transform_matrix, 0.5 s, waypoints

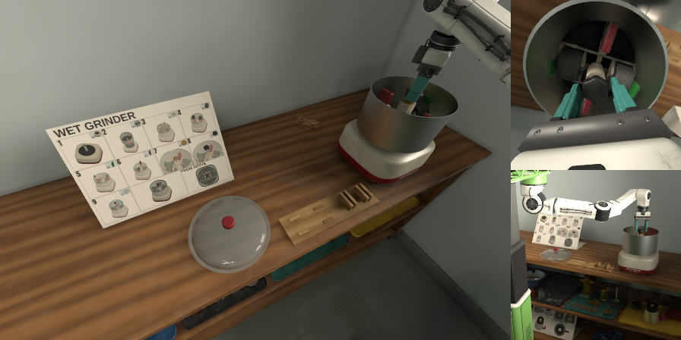R 667 -587 1073, 0 0 -100, -24 97 0, 54. Base. Camera 503 146 1401, 51 -41 -75, -63 -78 0
matrix: -0.971 -0.240 0.001 0.667 -0.240 0.971 0.002 -0.587 -0.001 0.001 -1.000 1.073; gripper: 0.054
base: 0.000 0.000 0.000

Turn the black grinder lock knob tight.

matrix: -0.251 -0.968 0.001 0.667 -0.968 0.251 0.000 -0.587 0.000 -0.001 -1.000 1.073
